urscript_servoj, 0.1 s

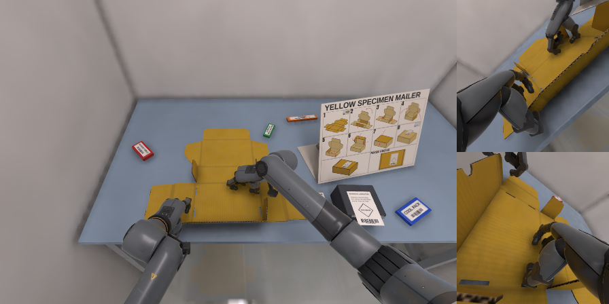R joints 21 21 -36 83 53 -58 -42, 540 -57 782, 1 0 -100, 33 94 0, 24, tips 17 18 108, 26 74 109, 6 44 75, -13 41 67. L joints -28 13 -29 120 -14 -48 20, 404 147 826, 11 -2 -99, -98 16 -11, 25, tips 17 -18 107, 27 -75 109, 6 -44 75, -13 -40 67. Torso joints 742. Base. Head 0 50. Camera 124 -1 1493, 64 0 -76, 0 -100 0
servoj([0.3751, 0.3688, -0.6266, 1.4417, 0.9314, -1.0165, -0.7368]) # right
rq_move(191) # right
set_thumb([0.017, 0.018, 0.108]) # right
set_index([0.026, 0.074, 0.109]) # right
set_middle([0.006, 0.044, 0.075]) # right
set_ring([-0.013, 0.041, 0.067]) # right
servoj([-0.4866, 0.2281, -0.5119, 2.0969, -0.2481, -0.8458, 0.3480]) # left
rq_move(189) # left
set_thumb([0.017, -0.018, 0.107]) # left
set_index([0.027, -0.075, 0.109]) # left
set_middle([0.006, -0.044, 0.075]) # left
set_ring([-0.013, -0.040, 0.067]) # left
set_torso([0.742])
set_base([0.000, 0.000, 0.0000])
set_head([0.0011, 0.8725])

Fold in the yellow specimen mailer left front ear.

servoj([0.3753, 0.3648, -0.6320, 1.4299, 0.9272, -1.0125, -0.7379]) # right
rq_move(184) # right
set_thumb([0.018, 0.017, 0.109]) # right
set_index([0.026, 0.077, 0.111]) # right
servoj([-0.4071, 0.2803, -0.4638, 2.0111, -0.1286, -0.8063, 0.3153]) # left
rq_move(188) # left
set_index([0.027, -0.076, 0.110]) # left
set_ring([-0.013, -0.040, 0.066]) # left
set_base([0.000, 0.000, -0.0001])
